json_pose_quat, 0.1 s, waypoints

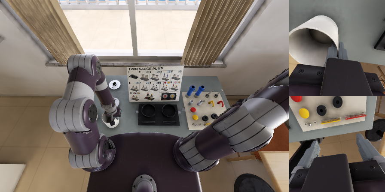R 275 -529 212, 0 0 -100, -1 -100 0, 94. L 311 200 79, -1 0 -100, 0 -100 0, 7. Base. Head 0 58. Camera 11 -1 857, 53 0 -85, 0 -100 0
{"right": {"position": [0.275, -0.529, 0.212], "rotation": [0.002, -1.000, 0.003, 0.002], "gripper": 0.094}, "left": {"position": [0.311, 0.200, 0.079], "rotation": [0.000, -1.000, 0.000, 0.003], "gripper": 0.007}, "base": [0.000, 0.000, 0.000], "head": [0.001, 1.014]}

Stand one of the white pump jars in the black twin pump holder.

{"right": {"position": [0.274, -0.530, 0.211], "rotation": [0.000, -1.000, 0.000, 0.001]}, "left": {"position": [0.312, 0.199, 0.084], "rotation": [0.000, -1.000, 0.000, 0.001], "gripper": 0.000}, "head": [-0.002, 1.012]}
